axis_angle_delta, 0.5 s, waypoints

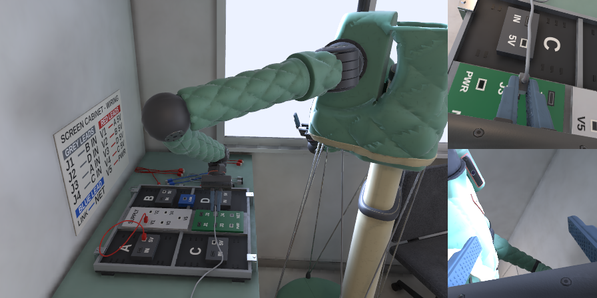R 244 -188 1178, 20 47 86, 98 -15 -14, 110. L 390 423 978, -31 62 -72, 90 44 -1, 11. Base. Camera -108 1272 1664, 44 -80 -41, -88 -48 1

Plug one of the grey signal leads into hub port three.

right position: 0.0 0.0 0.0; rotation: -0.05 -1.00 0.01 0.1
left position: 0.0 0.0 -2.4; rotation: -0.62 -0.76 0.18 0.3; gripper: 0.0
base: 0.0 0.0 0.0
